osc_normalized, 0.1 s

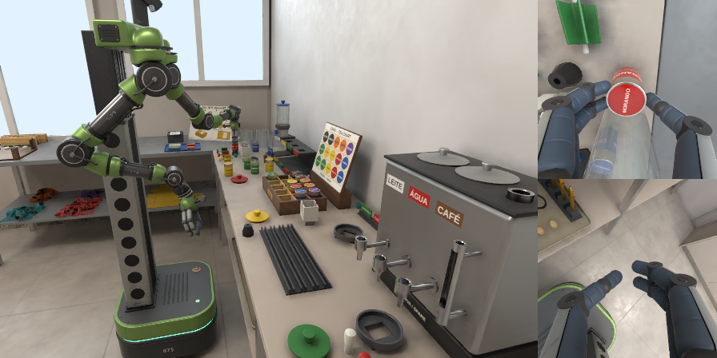R 175 -303 741, 14 -61 -78, -50 -72 48, 12, tips 0 -15 146, 12 14 147, -12 14 147. L 481 770 853, 0 0 -100, 13 99 0, 40, tips 0 29 145, 12 -28 146, -12 -28 146. Base. Camera 202 -1442 1358, 22 92 -34, 97 -23 0

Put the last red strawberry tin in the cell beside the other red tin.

[0.000, 0.000, 0.000, 0.000, 0.000, 0.000, 0.81, 0.000, 0.000, 0.000, 0.000, 0.000, 0.000, 0.000, 0.000, 0.000, 0.000, 0.000, 0.050, 0.000, 0.000, 0.000, 0.60, 0.000, 0.000, 0.000, 0.000, 0.000, 0.000, 0.000, 0.000, 0.000, 0.000, 0.000, 0.000]
